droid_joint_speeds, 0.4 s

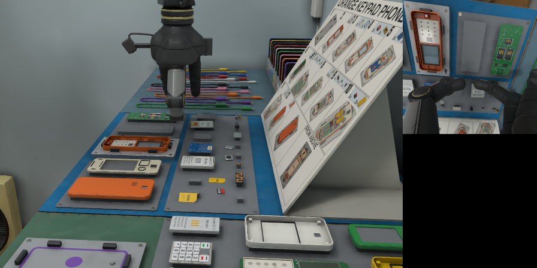R joints 17 55 24 95 -31 37 -70, 764 1 38, -1 2 -100, -6 100 2, 15, tips 0 -20 158, 30 125 157, 0 18 160, -30 125 157. Torso joints 573. Camera 866 -775 293, -7 93 -35, 100 7 0

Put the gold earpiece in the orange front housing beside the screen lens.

[-0.23, 0.26, 0.06, -0.59, 0.04, 0.32, -0.06, 0.90, 0.000, 0.000, 0.000, 0.000, 0.000, 0.000, 0.000, 0.000, 0.000, 0.000, 0.000, 0.000, 0.000]
